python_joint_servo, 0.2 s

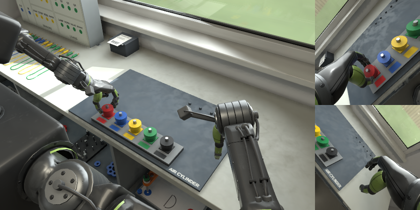R joints 112 86 -102 125 85 -63 20, 409 -321 158, -1 0 -100, 94 35 -1, 58, tips 15 10 124, 24 83 125, 6 83 125, -10 40 66, -21 40 59. L joints 104 49 -117 134 47 -64 85, 408 137 62, -1 0 -100, -97 23 1, 38, tips 16 -20 124, 23 -73 125, 6 -73 125, -10 -40 58, -21 -41 53. Torso joints 397. Base. Camera -62 -485 709, 59 48 -65, 61 -79 -2
right.servo_j([1.955, 1.510, -1.786, 2.173, 1.479, -1.093, 0.352])
right.gripper.move(0.058)
right.move_thumb(0.015, 0.010, 0.124)
right.move_index(0.024, 0.083, 0.125)
right.move_middle(0.006, 0.083, 0.125)
right.move_ring(-0.010, 0.040, 0.066)
right.move_little(-0.021, 0.040, 0.059)
left.servo_j([1.815, 0.863, -2.041, 2.331, 0.819, -1.109, 1.475])
left.gripper.move(0.038)
left.move_thumb(0.016, -0.020, 0.124)
left.move_index(0.023, -0.073, 0.125)
left.move_middle(0.006, -0.073, 0.125)
left.move_ring(-0.010, -0.040, 0.058)
left.move_little(-0.021, -0.041, 0.053)
torso.move(0.397)
base.move(0.000, 0.000, 0.000)

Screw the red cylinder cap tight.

right.servo_j([1.955, 1.509, -1.786, 2.173, 1.479, -1.094, 0.353])
right.move_index(0.023, 0.084, 0.125)
left.servo_j([1.896, 0.944, -2.147, 2.264, 0.972, -0.766, 0.984])
left.gripper.move(0.023)
left.move_thumb(0.016, -0.035, 0.121)
left.move_index(0.022, -0.065, 0.124)
left.move_middle(0.006, -0.066, 0.123)
left.move_ring(-0.010, -0.041, 0.058)
left.move_little(-0.021, -0.041, 0.052)
